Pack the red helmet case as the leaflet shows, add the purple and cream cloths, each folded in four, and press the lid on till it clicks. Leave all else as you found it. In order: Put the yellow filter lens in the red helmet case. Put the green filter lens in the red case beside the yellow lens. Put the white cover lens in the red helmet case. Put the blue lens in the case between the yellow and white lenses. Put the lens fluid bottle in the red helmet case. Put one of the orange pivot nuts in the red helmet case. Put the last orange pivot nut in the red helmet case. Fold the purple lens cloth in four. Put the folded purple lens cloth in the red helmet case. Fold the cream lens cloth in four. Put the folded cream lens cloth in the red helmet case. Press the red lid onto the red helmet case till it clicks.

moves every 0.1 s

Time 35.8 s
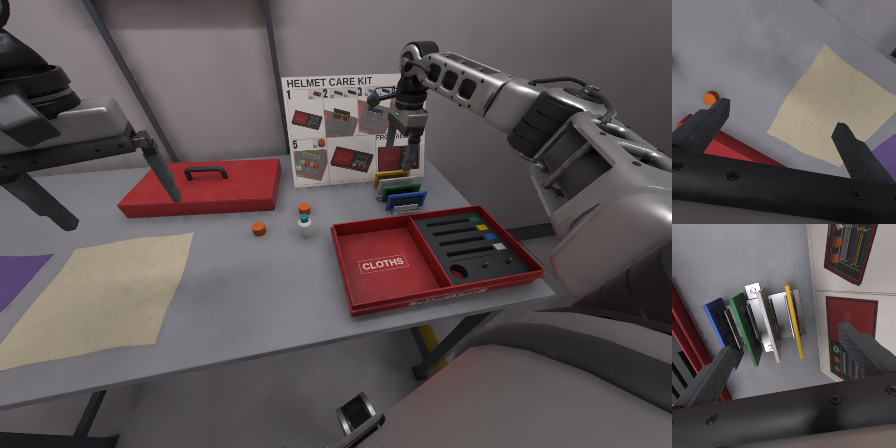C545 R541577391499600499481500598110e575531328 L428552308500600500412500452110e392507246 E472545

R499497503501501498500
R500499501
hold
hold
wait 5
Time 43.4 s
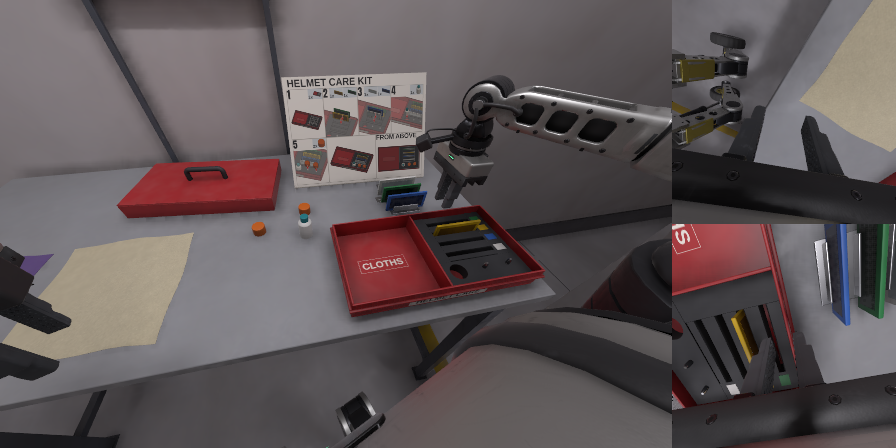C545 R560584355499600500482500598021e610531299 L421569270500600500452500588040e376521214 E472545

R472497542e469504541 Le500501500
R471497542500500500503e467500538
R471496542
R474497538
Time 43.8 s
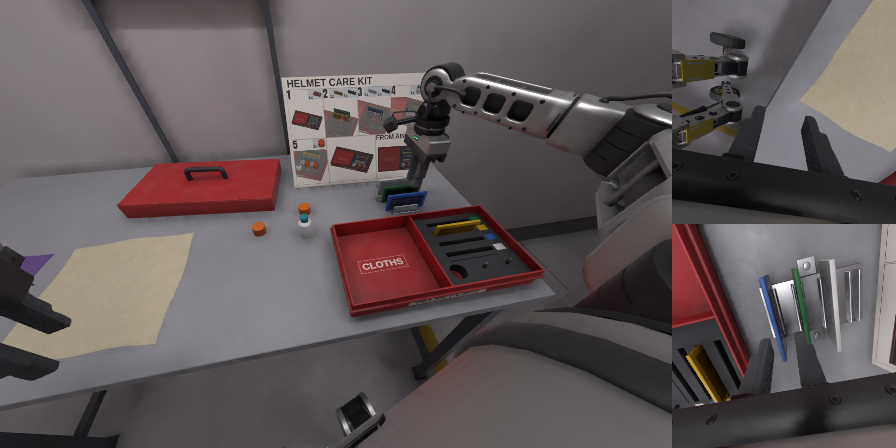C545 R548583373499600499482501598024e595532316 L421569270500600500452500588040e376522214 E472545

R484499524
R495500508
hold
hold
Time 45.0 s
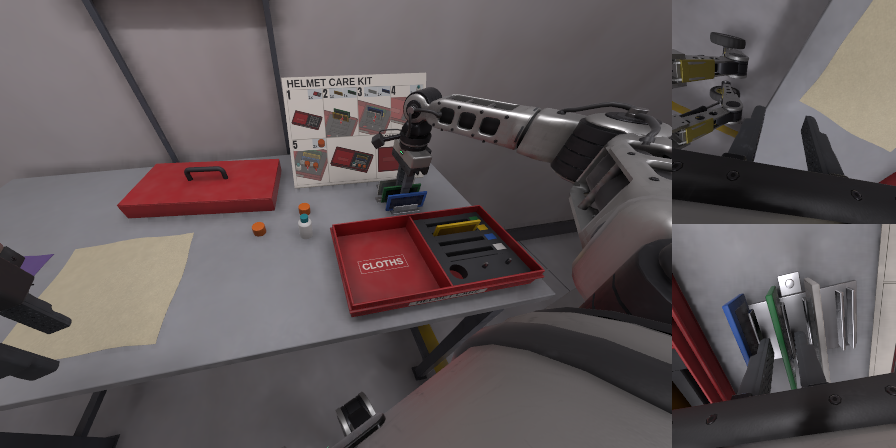C545 R545594377500600500481500598024e589536320 L421569270500600500452500588040e376522214 E472545

hold
R500500500
hold
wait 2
R500484500
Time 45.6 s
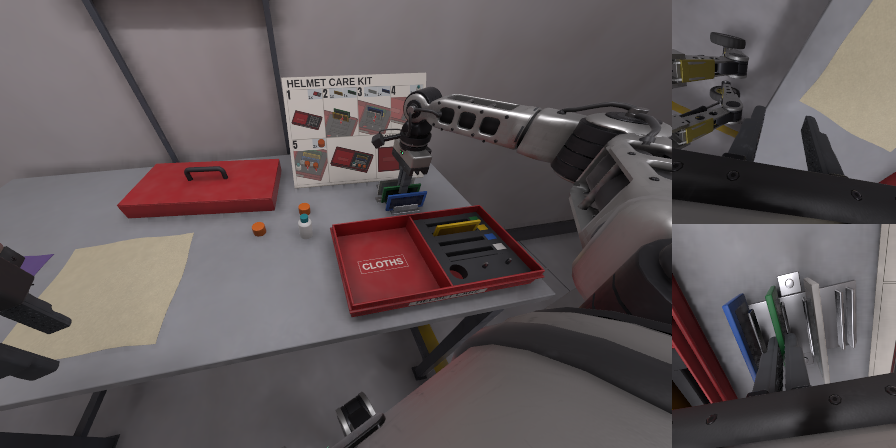C545 R545593377501600500481501598005e589536320 L421569270500600500452500588040e376522214 E472545

R500467500
R501461498
R505465494
R516479481501500498500
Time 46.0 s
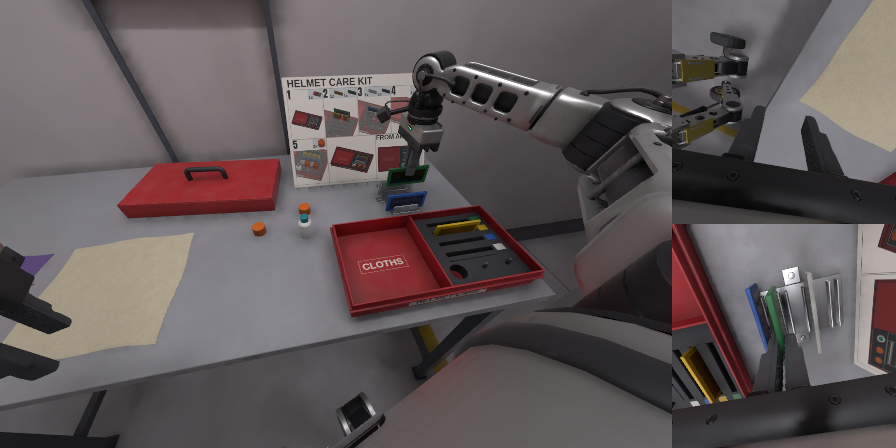C545 R547578375501600500481500598005e590532320 L421569270500600500452500588040e376522214 E472545

R527492466501500496500
R533498459501500495500
R534500457500501495500
R533502458500501495500
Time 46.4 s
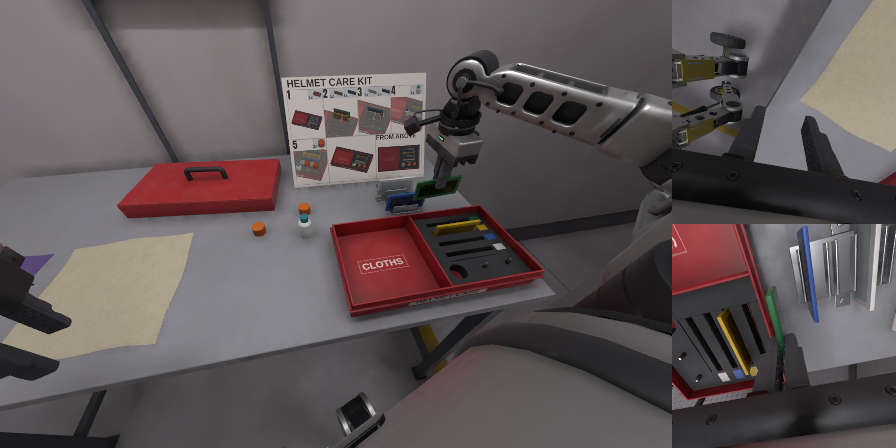C545 R561577357508600502481499598005e605531306 L421569270500600500452500588040e376522214 E472545

R530505463500500496500
R519516477500500497500
R508525490
R502519497
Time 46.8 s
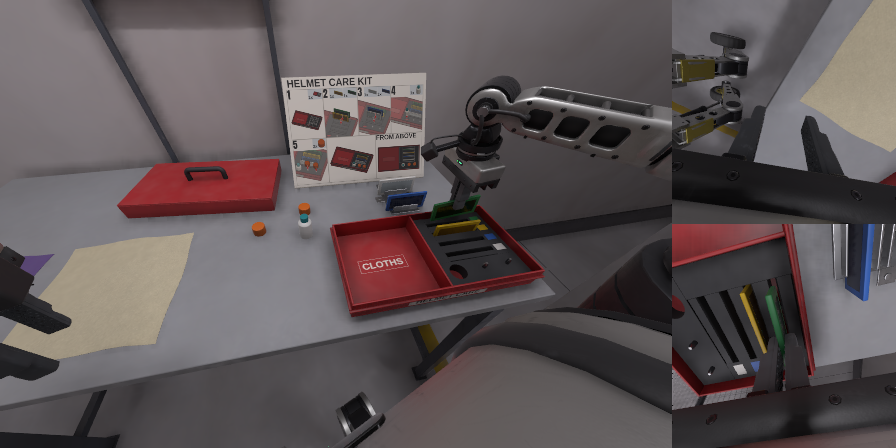C545 R568584348512599502481500598005e612531296 L421569270500600500452500588040e376522214 E472545

hold
hold
hold
R500504500
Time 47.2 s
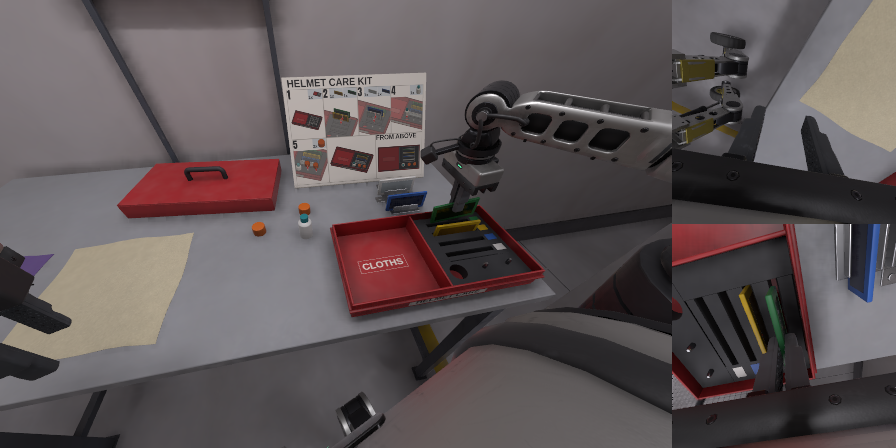C545 R568585348512599503481500598005e612531295 L421569270500600500452500588040e376522214 E472545

R499507500
R499507500
R499506500
R498505500
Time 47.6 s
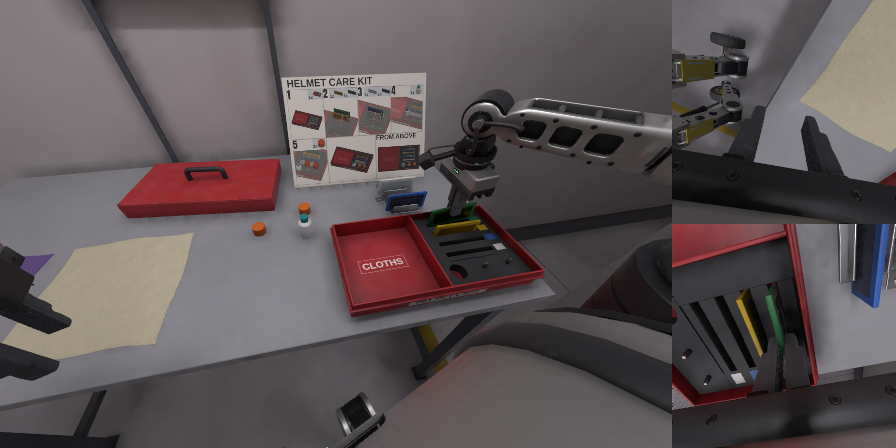C545 R568588348512599503481500598005e612531296 L421569270500600500452500588040e376522214 E472545

R497505500
R498506500499500503500
R501507500499500506500
R502511500499500508500
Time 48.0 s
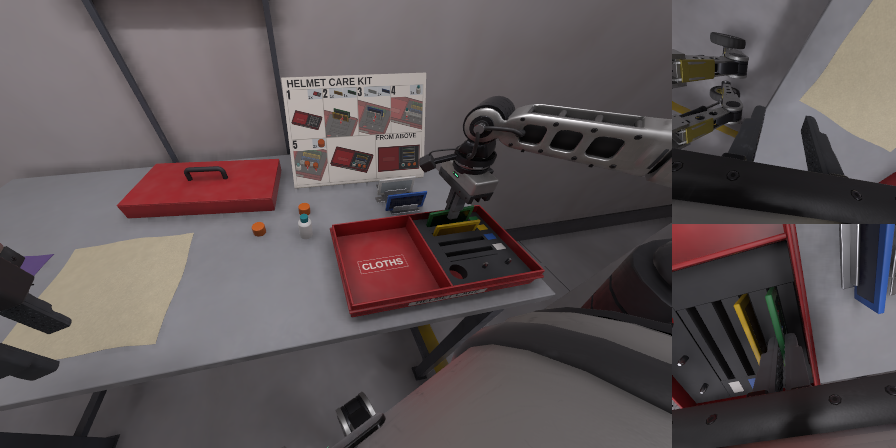C545 R567591348506600502481500598005e612531295 L421569270500600500452500588040e376522214 E472545

R503513500499500507513
R502509501499500505500
hold
hold
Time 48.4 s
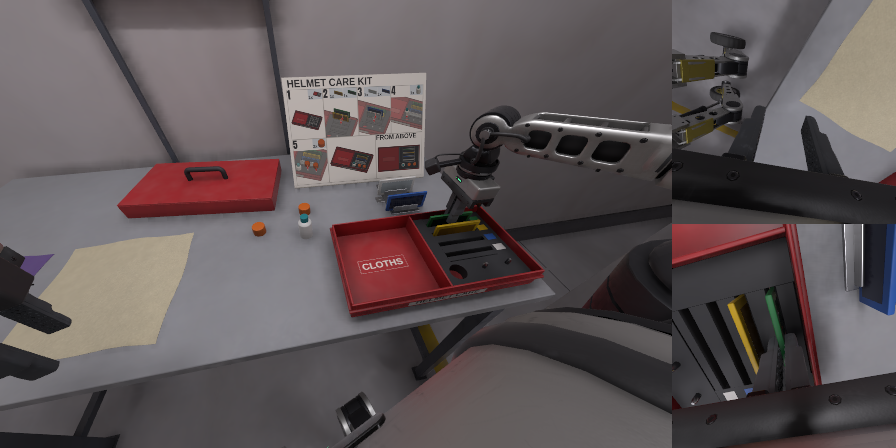C545 R568594349500600500481500598017e613530293 L421569270500600500452500588040e376522214 E472545

hold
hold
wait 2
R499484500
R497470504
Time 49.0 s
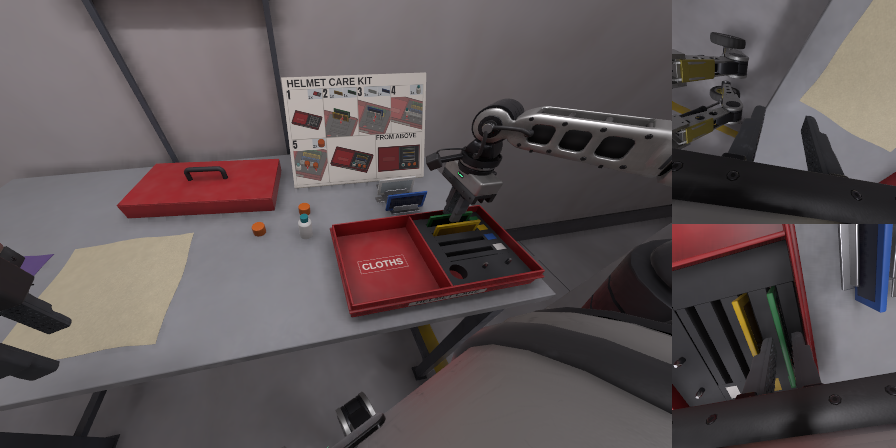C545 R568590349500600500481500598018e613530293 L421569270500600500452500588040e376522214 E472545

R489475518
R479488532500500500503
R473495540
R472497542500500500503e468502540 Le500501500
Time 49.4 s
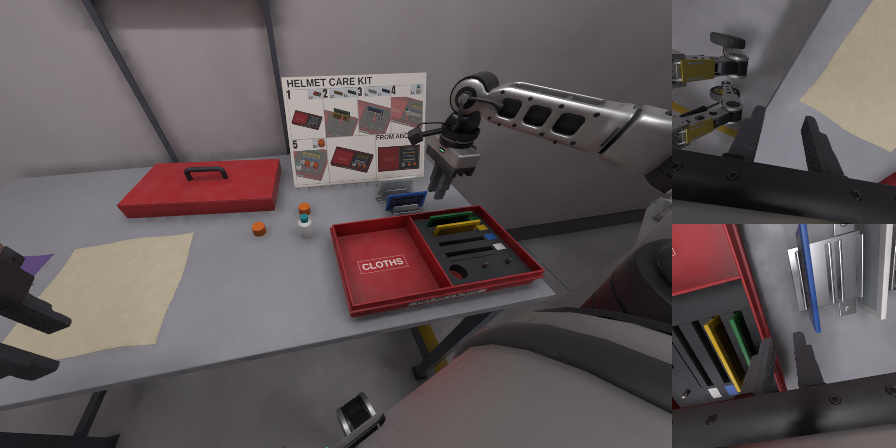C545 R558584363500600500481500598022e606532305 L421569270500600500452500588040e376522214 E472545

R472497543e465499538
R472496544
R472497543
R474497540
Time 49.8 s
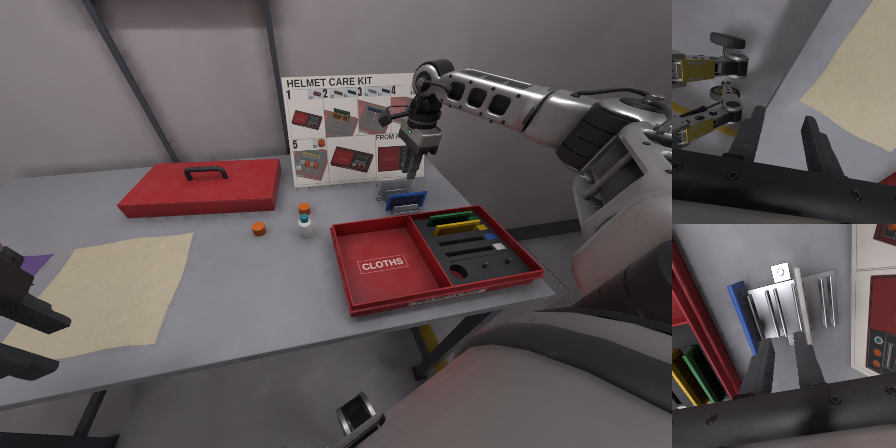C545 R546583382500600499481501598022e589532321 L421569270500600500452500588040e376522214 E472545

R484498524
R495500508501500500503
hold
hold
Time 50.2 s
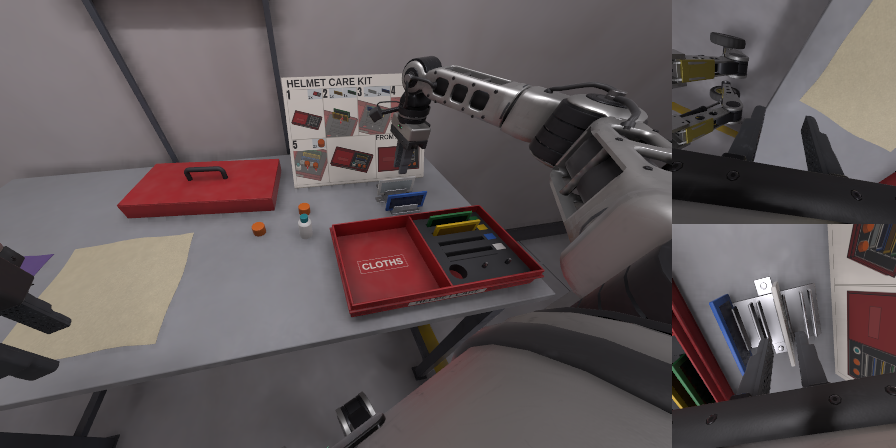C545 R543582386500600500481500598025e582532325 L421569270500600500452500588040e376522214 E472545

hold
R500500500
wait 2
R500511501
R501522501
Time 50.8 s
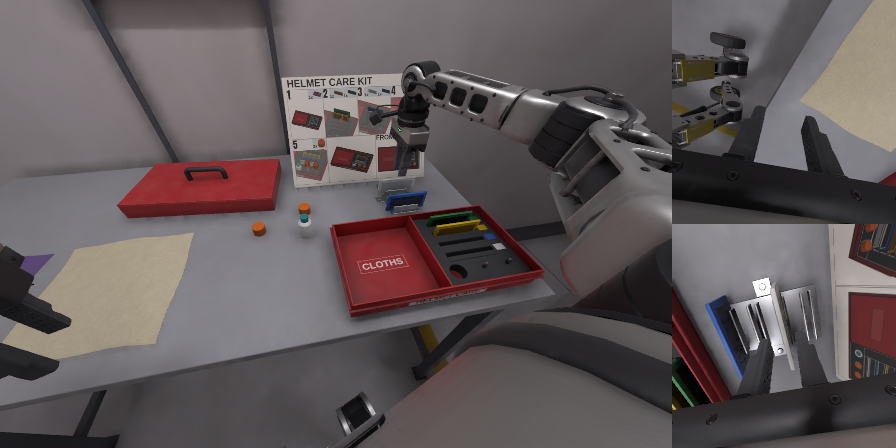C545 R543586386500600500481500598025e582533325 L421569270500600500452500588040e376522214 E472545

R501527500500499499500
R500524500
R499514500
R500505500
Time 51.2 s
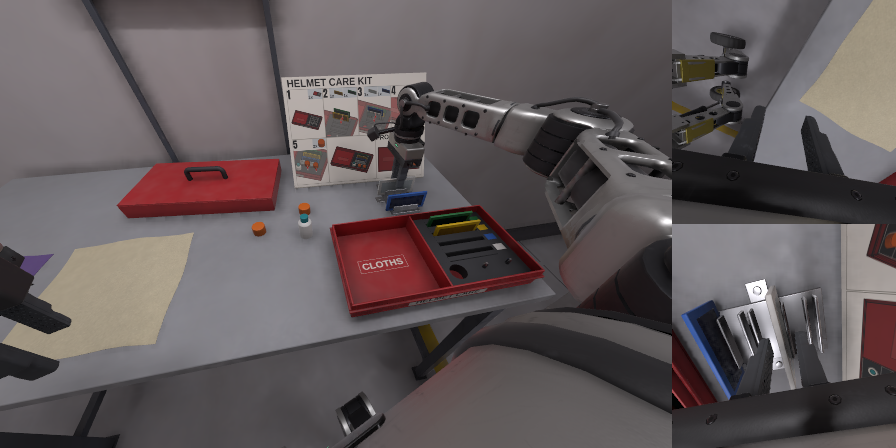C545 R543594386500600500481500598025e581536325 L421569270500600500452500588040e376522214 E472545

hold
R500500500500500500475
R500499500
hold
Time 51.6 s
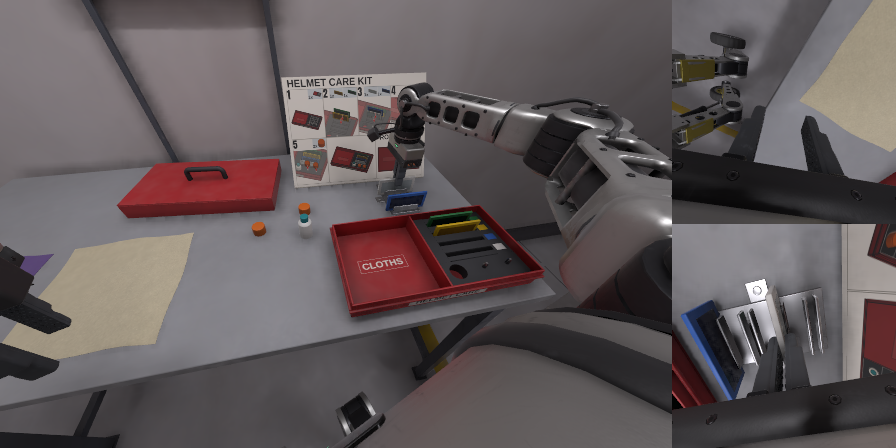C545 R543594386500600500480500598005e581536325 L421569270500600500452500588040e376522214 E472545

hold
hold
R500500500
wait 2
R500485500
R500469500
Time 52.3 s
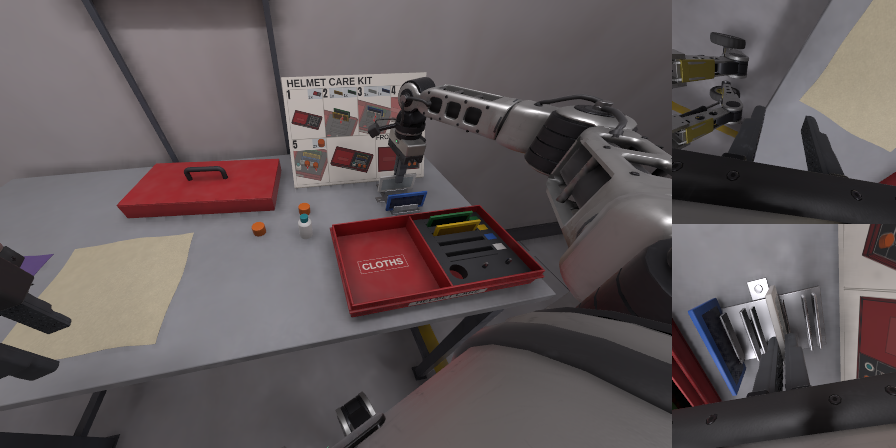C545 R543589386500600500480500598005e581535325 L421569270500600500452500588040e376522214 E472545

R500463499
R502466496
R509478483
R516490468500500498500
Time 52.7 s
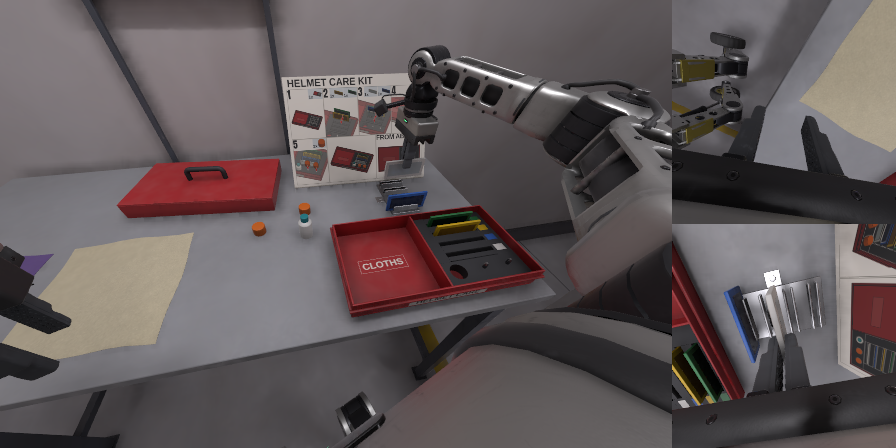C545 R546577381501600501481499598005e585531323 L421569270500600500452500588040e376522214 E472545

R520496458
R521499454500500498500
R522501453500501497500
R523501453499501497500
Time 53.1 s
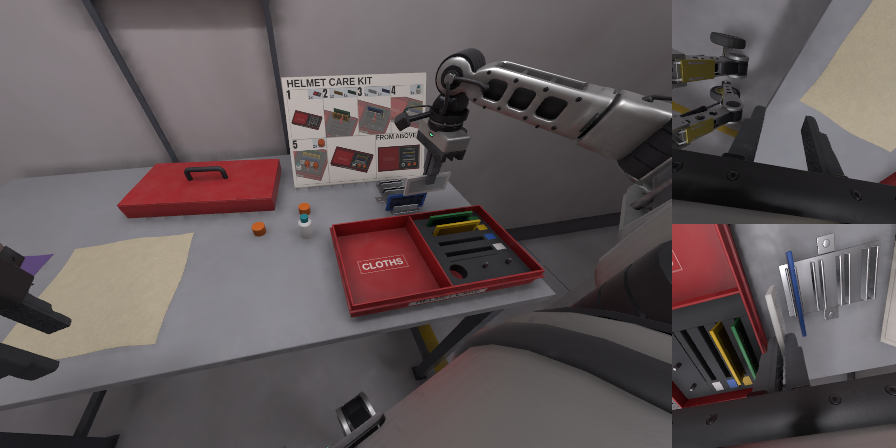C545 R556577361505600502481499598005e601531310 L421569270500600500452500588040e376522214 E472545

R523500453499500497500
R522500452500500497500
R522500452500500498500
R522501454499500498500e523500459
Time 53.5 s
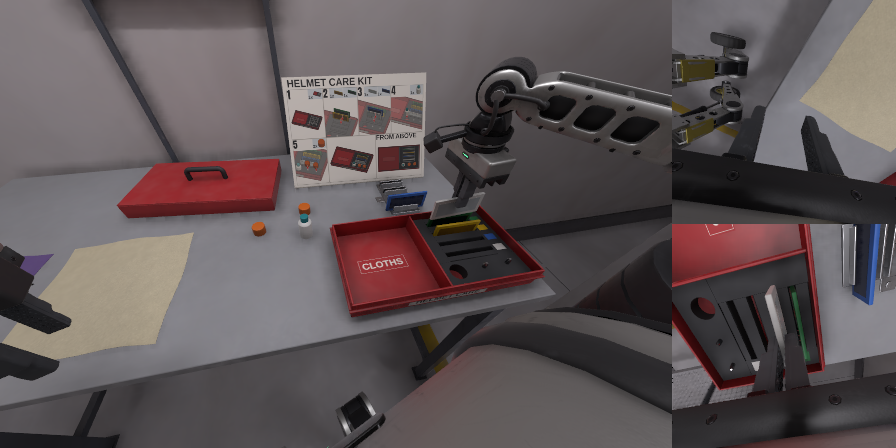C545 R566577340509600503481499598005e613530293 L421569270500600500452500588040e376522214 E472545

R521502457499500497500e518502461
R518506462e514501463
R511516476500500499500e508500475
R504524490
